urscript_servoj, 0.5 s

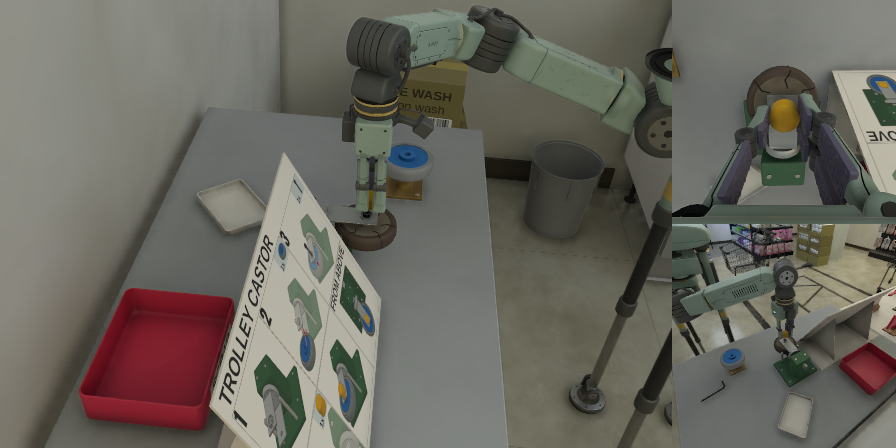R joints 6 108 -78 70 -75 106 -114, 722 312 964, -3 2 -100, -5 100 3, 28. Torso joints 563. Base. Camera 650 1235 1653, 10 -77 -63, -99 -16 3
servoj([0.0988, 1.8803, -1.3627, 1.2197, -1.3048, 1.8519, -1.9924])
rq_move(196)
set_torso([0.563])
set_base([0.000, 0.000, 0.0000])

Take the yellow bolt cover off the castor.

servoj([0.2062, 1.8199, -1.3427, 1.5895, -1.2470, 1.7812, -1.7339])
rq_move(255)
